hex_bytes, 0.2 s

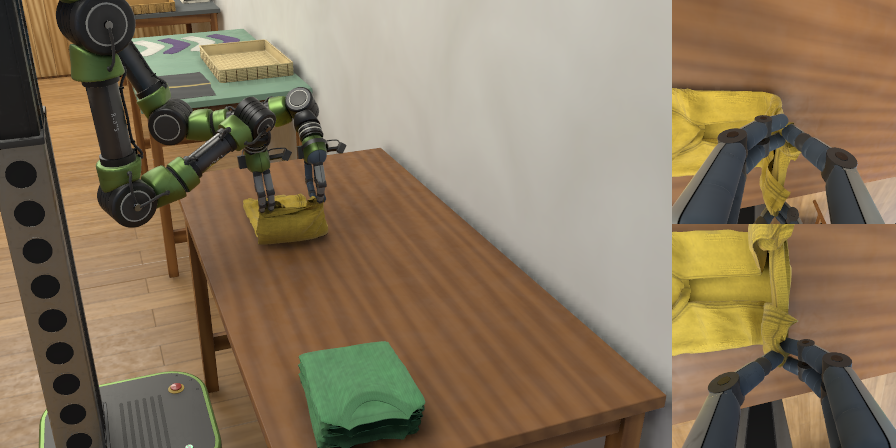R -193 762 1710, 13 98 -17, 31 -20 -93, 0, tips 0 -8 145, 12 5 147, -12 4 147. L -62 761 1754, 7 97 -22, 30 -23 -93, 0, tips 0 6 145, 12 -4 147, -12 -5 146. Base. Camera 876, -1 43 90, 100 3 0

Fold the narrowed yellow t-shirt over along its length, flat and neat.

8007EC7F9800800800FFF8008008008008008008008008008037ED7F8800800800FFA8008008008008008008008008008009F77FF
